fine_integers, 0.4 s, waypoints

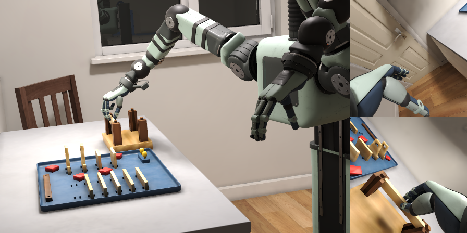R 346 -666 109, 15 0 -99, 97 -20 15, 4, tips 13 32 105, 18 49 106, 3 48 107, -8 34 56. L 437 352 266, 0 0 -100, -100 0 0, 81, tips 13 10 103, 18 -89 104, 3 -89 105, -11 -90 102. Base. Camera 1144 1218 554, -48 -85 -22, -86 50 -7
34600,-66552,10892,23511,19238,1817,425,1255,3194,10470,1774,4929,10634,255,4828,10661,-834,3389,5596,43686,35158,26618,22206,-22202,-19,8060,1262,1028,10332,1774,-8899,10427,336,-8948,10526,-1055,-9013,10208,0,0,0

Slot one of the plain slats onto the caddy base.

34699,-66678,6614,23458,19192,1683,0,1272,4524,9996,1744,4416,10481,314,4230,10436,-832,3398,5536,43664,35137,26634,22205,-22200,-2,8060,1262,1028,10332,1774,-8899,10427,336,-8948,10526,-1055,-9013,10208,-40,-22,-2
